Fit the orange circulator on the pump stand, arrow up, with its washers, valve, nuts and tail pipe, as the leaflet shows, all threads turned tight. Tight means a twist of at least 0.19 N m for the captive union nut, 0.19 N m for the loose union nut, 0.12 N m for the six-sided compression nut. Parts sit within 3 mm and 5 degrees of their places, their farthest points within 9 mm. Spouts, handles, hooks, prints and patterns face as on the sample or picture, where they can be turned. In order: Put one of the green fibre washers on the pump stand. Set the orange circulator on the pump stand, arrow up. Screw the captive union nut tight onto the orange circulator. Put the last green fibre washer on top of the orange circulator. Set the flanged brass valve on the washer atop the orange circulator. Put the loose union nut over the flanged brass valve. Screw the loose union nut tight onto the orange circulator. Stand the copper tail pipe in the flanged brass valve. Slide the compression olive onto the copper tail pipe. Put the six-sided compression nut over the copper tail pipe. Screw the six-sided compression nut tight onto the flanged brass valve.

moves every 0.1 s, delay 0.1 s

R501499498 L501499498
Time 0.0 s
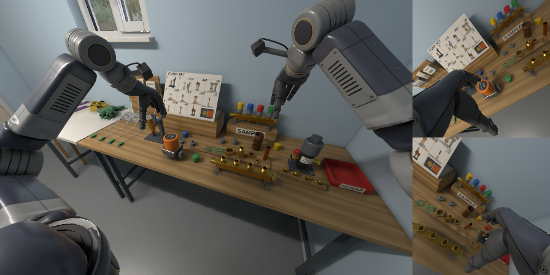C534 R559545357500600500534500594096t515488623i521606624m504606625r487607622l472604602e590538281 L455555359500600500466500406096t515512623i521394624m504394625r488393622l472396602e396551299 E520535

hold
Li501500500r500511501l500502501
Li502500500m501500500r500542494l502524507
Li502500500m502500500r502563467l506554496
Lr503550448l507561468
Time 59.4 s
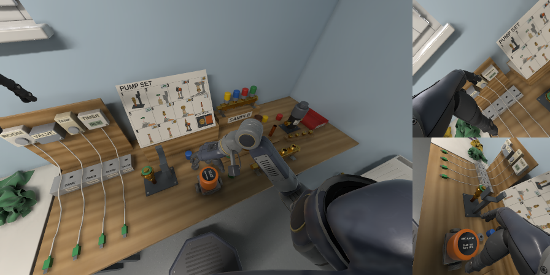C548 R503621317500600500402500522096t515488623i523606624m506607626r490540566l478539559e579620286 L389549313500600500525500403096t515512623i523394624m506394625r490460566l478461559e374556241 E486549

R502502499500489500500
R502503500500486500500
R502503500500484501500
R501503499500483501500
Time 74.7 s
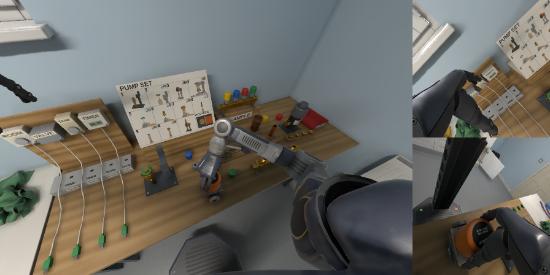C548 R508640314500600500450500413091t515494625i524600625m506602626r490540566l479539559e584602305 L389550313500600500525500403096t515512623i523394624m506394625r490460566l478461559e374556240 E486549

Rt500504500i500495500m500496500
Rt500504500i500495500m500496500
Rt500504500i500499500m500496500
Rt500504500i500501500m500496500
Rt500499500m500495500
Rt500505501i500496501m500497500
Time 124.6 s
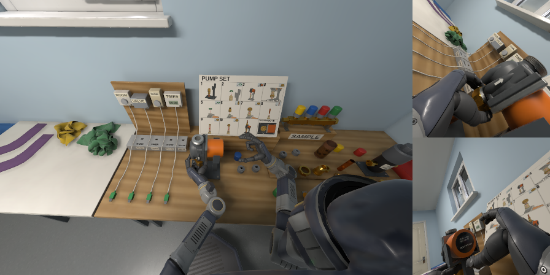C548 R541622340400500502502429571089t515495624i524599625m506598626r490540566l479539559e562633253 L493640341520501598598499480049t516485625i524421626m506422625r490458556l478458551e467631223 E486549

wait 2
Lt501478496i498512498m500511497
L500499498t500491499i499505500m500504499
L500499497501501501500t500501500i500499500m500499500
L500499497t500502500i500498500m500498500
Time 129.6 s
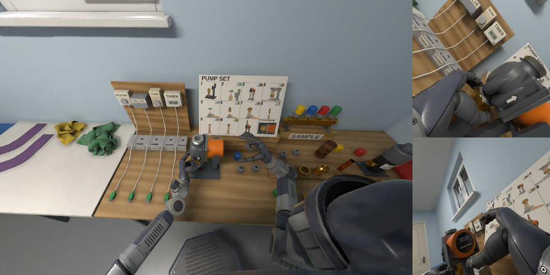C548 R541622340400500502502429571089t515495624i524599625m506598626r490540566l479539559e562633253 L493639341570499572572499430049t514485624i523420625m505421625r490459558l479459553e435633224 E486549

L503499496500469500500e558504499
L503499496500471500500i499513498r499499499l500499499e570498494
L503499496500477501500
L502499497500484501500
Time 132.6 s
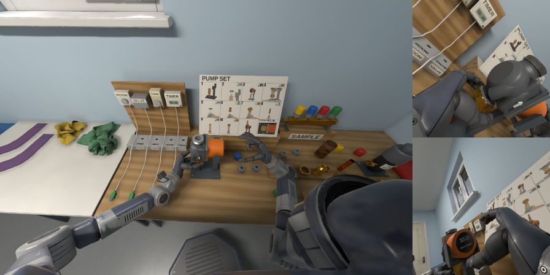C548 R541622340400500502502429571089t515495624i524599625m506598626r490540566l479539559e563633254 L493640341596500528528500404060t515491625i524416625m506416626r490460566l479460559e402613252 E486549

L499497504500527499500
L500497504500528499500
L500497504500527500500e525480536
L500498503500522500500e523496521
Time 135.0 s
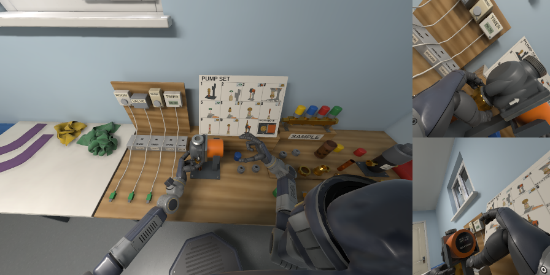C548 R541622340400500502502429571089t515495624i524599625m506598626r490540566l479539559e562633253 L492640341582499557557499418049t516485624i525420626m506421625r490459558l478459553e423630227 E486549

L502497495500471500500r500499498l500499498e532507500
L502498496500469500500e542506503
L503498496501469501500e562503497
L503499495500471501500t502473494m501512497r500498499
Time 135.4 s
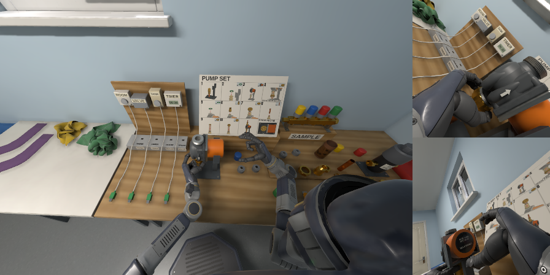C548 R541622340400500502502429571089t515495624i524599625m506598626r490540566l479539559e563633253 L493639341550500587587499450049t515486624i524421626m505422625r490458556l478458551e441634224 E486549

L503499495500477501500
L502499496501485501500
L500498497501493500500
hold
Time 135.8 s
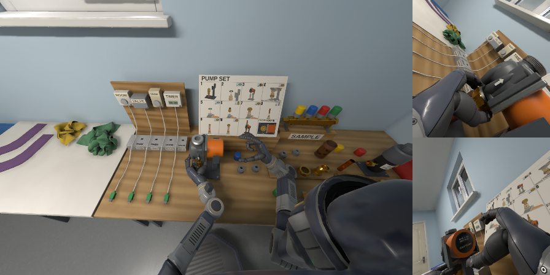C548 R541622340400500502502429571089t515495624i524599625m506598626r490540566l479539559e562633253 L493640341522500598598499478049t515485624i524420626m506422626r490457556l478458551e465632223 E486549

hold
hold
L499499498500500500500
hold
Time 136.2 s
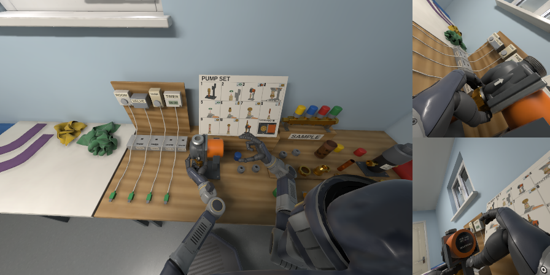C548 R541622340400500502502429571089t515495624i524599625m506598626r490540566l479539559e562633253 L493639341521500598598499479049t515485624i524420626m506422625r490457556l478458551e467631223 E486549

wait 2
Lt500482497i498511498m500509498
L499499497501501501500t500495500i499503500m500503500
Lt500501500i500499500m500499500
L499499497501501501500t500502500i501498500m500498500
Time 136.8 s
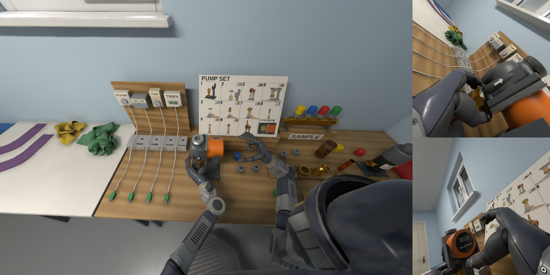C548 R541622340400500502502429571089t515495624i524599625m506598626r490540566l479539559e562633253 L493639341520501598598499480050t515486624i524420626m505422626r490457556l478458551e467631223 E486549

Lt500502500i500497500m500497500
L500499498t500504500i500496500m500496500
Lm501496500r500501502l500500503
Lt500502500i500499500m501497499r500502506l501502505
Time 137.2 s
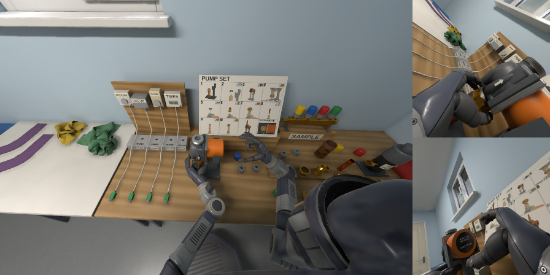C548 R541622340400500502502429571089t515495624i524599625m506598626r490540566l479539559e562633254 L493639341521500598598500479057t515490624i524416626m505418626r490457556l478458551e467631223 E486549

L499500500500501500500t500499500i499501500m501499500r500502504l500501503
L498500499500504500500t500499500r500502506l501502505
L497500499501509500500m500501500r500501505
L496500500501518500500
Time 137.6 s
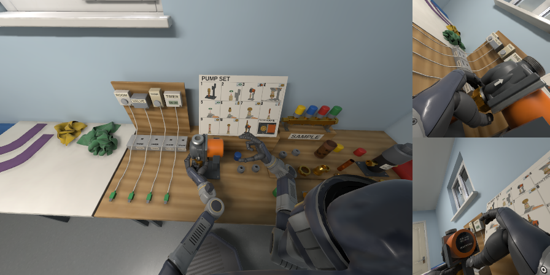C548 R541622340400500502502429571089t515495624i524599625m506598626r490540566l479539559e562633254 L493639341524500597597500476060t515491624i524416626m507415626r490459561l478460556e465632223 E486549

L495499500500525500500l500500502
L495498501500528500500r500500501l500500501
L496499502500528500500e434493515
L497499502500528500500e444488514
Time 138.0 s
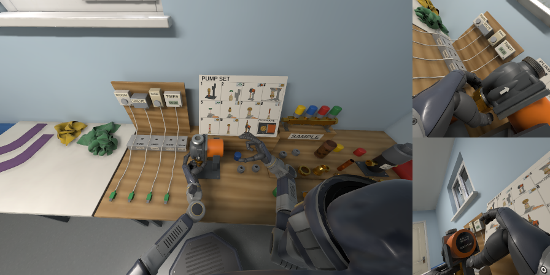C548 R541622340400500502502429571089t515495624i524599625m506598626r490540566l479539559e562633254 L493639341555500584584500445060t515491624i524416626m506416625r490460565l479461559e439634226 E486549

L497500501500528500500
L496500501500528500500
L496501502500528500500
L497500503500528500500
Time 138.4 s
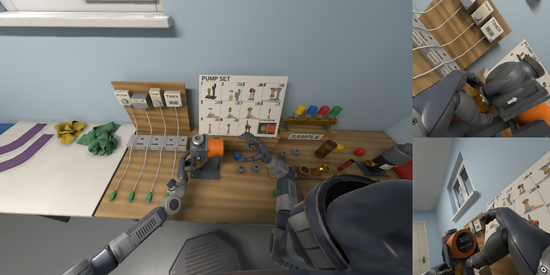C548 R541622340400500502502429571089t515495624i524599625m506598626r490540566l479539559e562633254 L493639341585500553553500415060t515491624i524416626m506416625r490460566l479461560e413625236 E486549

L497499504500527500500
L498498505500527500500i500501499
L499498505500528499500
L500497504500528499500
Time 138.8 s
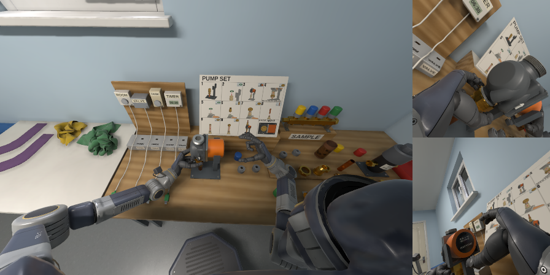C548 R541622340400500502502429571089t515495624i524599625m506598626r490540566l479539559e563633253 L493640341599500514514501401059t515491624i524416626m506416625r490460566l479461560e398600266 E486549

L500497504500527500500i500499500e523478536
L500498503499522500500e522495521
L500500501499516500500
L500500499500508500500
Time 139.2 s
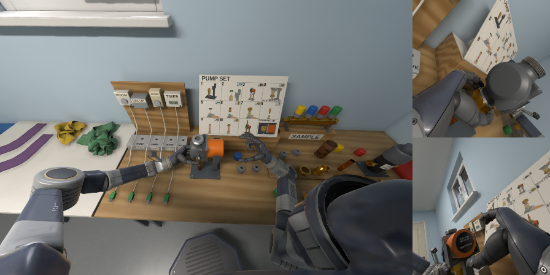C548 R541622340400500502502429571089t515495624i524599625m506598626r490540566l479539559e562633253 L492639341596500471471500404059t515491624i524416625m506416625r490460566l479461560e408589285 E486549

L500499499500502500500
hold
hold
L499500498t500495500i500505500m500505500e499505497
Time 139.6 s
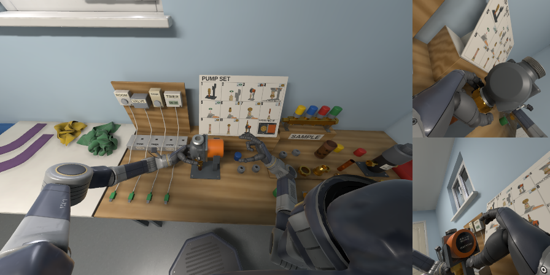C548 R541622340400500502502429571089t515495624i524599625m506598626r490540566l479539559e562633253 L493639341594500467467500406060t515491624i524416625m506416625r490460566l479461560e409589286 E486549

Le498507496
L499499498500498500500t500495500i500505500m500505500
L499499498500496500500t500499500i500501500m500501500e493506492
L499499497500491500500t500490499i500505500m500505499r500500499l500500499
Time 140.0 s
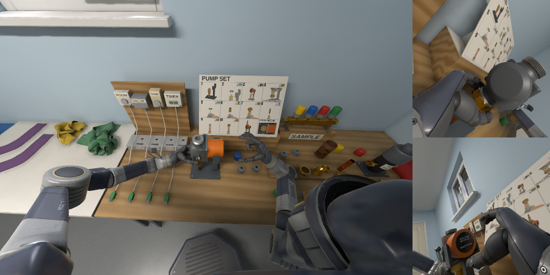C548 R541622340400500502502429571089t515495624i524599625m506598626r490540566l479539559e562633253 L492639341595500468468500405054t515488624i524419625m506419626r490460566l479461560e408590284 E486549

L499500496500485499500t501480497i499510499m500510497r500500497l501500497
L499500495500478499500t502473495i499513499m500513497
L499500494500472500500r500500497l501499497
L499499493500469501500t502474495i499515498m500514497r500500497l501500497
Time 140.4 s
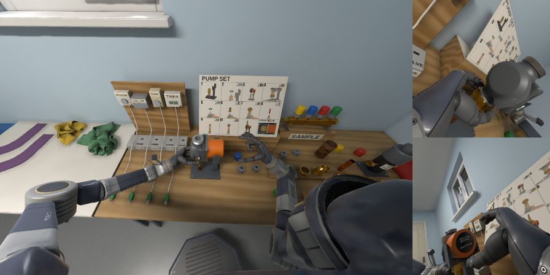C548 R541622340400500502502429571089t515495624i524599625m506598626r490540566l479539559e562633253 L493640341600499495495500400050t516485624i524419625m506420625r491460563l479461557e399601266 E486549

L499499494500469500500i498516498l500500498e519561423
L500499494500471500500t501475495r500500497l500500498e541559425
L500500494500472501500l500500498e560551429
L500500494501473501500r499499497l500499498e568537441
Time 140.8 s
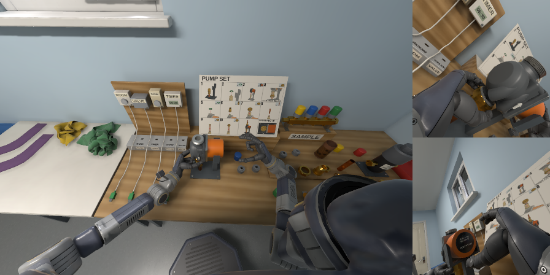C548 R541622340400500502502429571089t515495624i524599625m506598626r490540566l479539559e562633253 L493639341594500535535499406050t516485624i524419626m506421625r491460560l479461554e408621241 E486549

L501498495501474500500e558520463
L502497496501474500500e539510486
L502498496501472500500r500499499l500499499e532507501
L503498496500470501500e542506504
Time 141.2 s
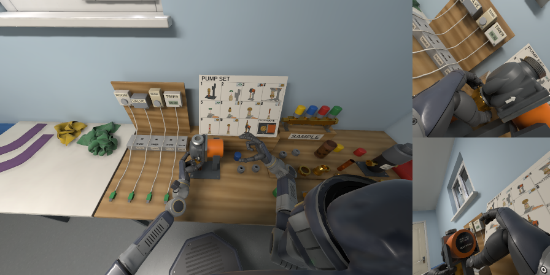C548 R541622340400500502502429571089t515495624i524599625m506598626r490540566l479539559e562633253 L492639341572500569569499428050t514485624i524420626m505421626r490459557l479460552e431632224 E486549

L503498496500469501500e561503498
L503499496501471501500t503473495i499514498m501512497r500499499l500499499e570498493
L502499496501477501500e561494495
L501499497500485500500e540493500
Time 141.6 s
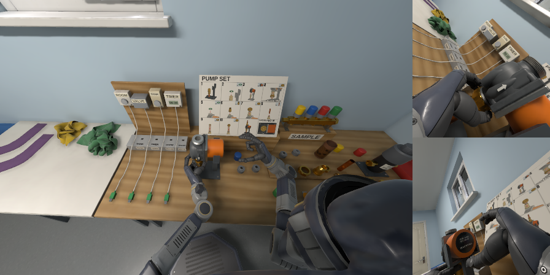C548 R541622340400500502502429571089t515495624i524599625m506598626r490540566l479539559e562633253 L493639341535500594594499465049t515485624i524420626m505422625r490458556l478459551e456633223 E486549

L500498497500493500500
hold
hold
hold
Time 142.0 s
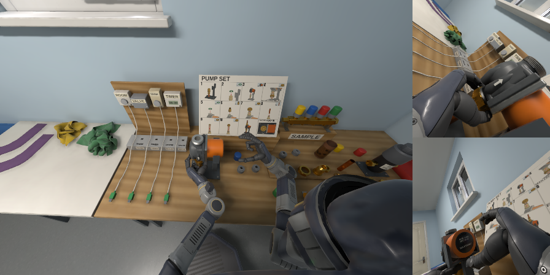C548 R541622340400500502502429571089t515495624i524599625m506598626r490540566l479539559e562633253 L493639341521501598598499479049t515485624i524420626m506422626r490458556l478458551e466631223 E486549

Lt501484498i499509499m500507498
Lt500497500i500502500m500501500
L498498498501504500500t500501500i500499500m500499500
L498498498501509500500t500502500i500497500m500498500
L496499499501518500500t501503500i500496500m500497500
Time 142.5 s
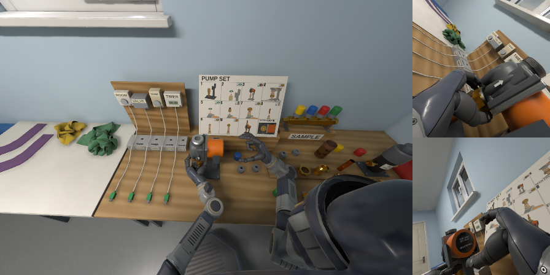C548 R541622340400500502502429571089t515495624i524599625m506598626r490540566l479539559e562633253 L492639341527500596596499473054t515488625i524418626m505419626r490458556l478458551e461632223 E486549

L495499500501525501500t501503500i500496500m500497500
L496499501500528500500i500499500
L496500502500528500500e434493514
L497500502500528500500t500501500m501499500r500500503l501502502e444489513
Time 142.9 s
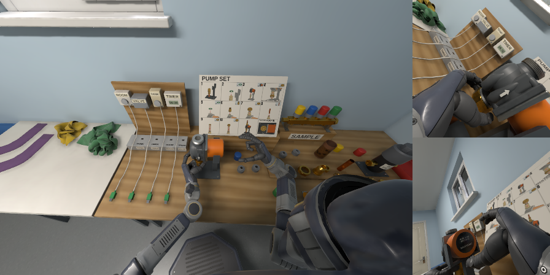C548 R541622340400500502502429571089t515495624i524599625m506598626r490540566l479539559e563633254 L493639341559499581581499441060t516491625i524415626m505416626r490458556l478458551e439634226 E486549

L496500501500528500500t499500500r500501504l500501503
L497500501500528500500r500502507l501502506
L497501502500528500500l500501503
L497500503500528500500r500500504
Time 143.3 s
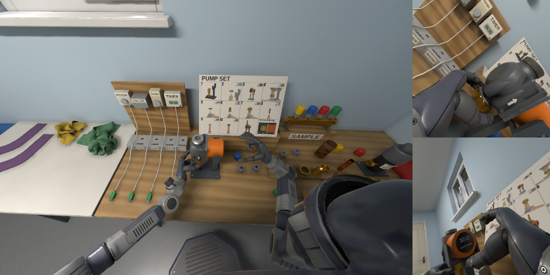C548 R541622340400500502502429571089t515495624i524599625m506598626r490540566l479539559e563633254 L493639341589500545545500411060t515491625i524415626m506416626r490460563l478460556e407621242 E486549

L497499504500528500500r500500502l500500502
L498498505500527500500r500500502
L499497505500527499500
L500497504500528499500l500500502
